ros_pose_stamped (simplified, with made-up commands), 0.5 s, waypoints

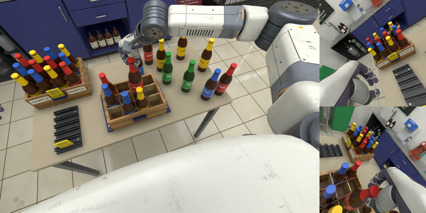R 560 -73 319, 1 1 -100, 82 58 1, 21, tips 16 28 124, 23 64 125, 7 64 125, -10 43 56, -22 42 51. L 501 399 313, 0 0 -100, -98 -18 0, 13, tips 15 -33 125, 24 -61 126, 7 -61 126, -10 -40 66, -21 -39 59. Base. Head -20 61. Camera 113 -23 743, 46 -17 -87, -35 -94 0
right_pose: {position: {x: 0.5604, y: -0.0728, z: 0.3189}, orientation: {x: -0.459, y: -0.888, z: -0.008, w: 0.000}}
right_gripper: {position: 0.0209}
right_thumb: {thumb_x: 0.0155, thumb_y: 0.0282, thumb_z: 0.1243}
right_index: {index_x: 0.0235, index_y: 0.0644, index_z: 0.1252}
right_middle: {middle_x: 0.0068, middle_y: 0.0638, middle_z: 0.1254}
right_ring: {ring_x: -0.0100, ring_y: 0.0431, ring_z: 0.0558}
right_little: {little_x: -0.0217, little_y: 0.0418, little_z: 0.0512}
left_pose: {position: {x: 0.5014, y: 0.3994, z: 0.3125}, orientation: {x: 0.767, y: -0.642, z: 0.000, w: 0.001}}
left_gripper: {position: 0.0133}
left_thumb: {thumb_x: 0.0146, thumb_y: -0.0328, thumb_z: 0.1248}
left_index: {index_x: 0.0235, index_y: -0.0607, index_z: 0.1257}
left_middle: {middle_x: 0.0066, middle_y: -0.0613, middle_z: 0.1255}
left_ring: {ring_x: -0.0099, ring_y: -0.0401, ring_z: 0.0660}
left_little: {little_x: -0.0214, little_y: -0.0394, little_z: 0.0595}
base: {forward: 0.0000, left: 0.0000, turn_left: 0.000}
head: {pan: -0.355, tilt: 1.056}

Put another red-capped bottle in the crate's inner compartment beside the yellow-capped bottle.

right_pose: {position: {x: 0.5603, y: -0.0726, z: 0.2493}, orientation: {x: -0.433, y: -0.901, z: -0.010, w: 0.002}}
right_gripper: {position: 0.0059}
right_thumb: {thumb_x: 0.0155, thumb_y: 0.0542, thumb_z: 0.1143}
right_index: {index_x: 0.0225, index_y: 0.0524, index_z: 0.1212}
right_middle: {middle_x: 0.0059, middle_y: 0.0487, middle_z: 0.1183}
right_ring: {ring_x: -0.0102, ring_y: 0.0434, ring_z: 0.0556}
right_little: {little_x: -0.0211, little_y: 0.0409, little_z: 0.0520}
left_pose: {position: {x: 0.5009, y: 0.3994, z: 0.3131}, orientation: {x: 0.767, y: -0.642, z: 0.000, w: 0.000}}
left_thumb: {thumb_x: 0.0148, thumb_y: -0.0335, thumb_z: 0.1248}
left_index: {index_x: 0.0232, index_y: -0.0599, index_z: 0.1257}
left_middle: {middle_x: 0.0066, middle_y: -0.0608, middle_z: 0.1255}
left_little: {little_x: -0.0210, little_y: -0.0395, little_z: 0.0593}
base: {forward: -0.0002, left: 0.0000, turn_left: 0.000}
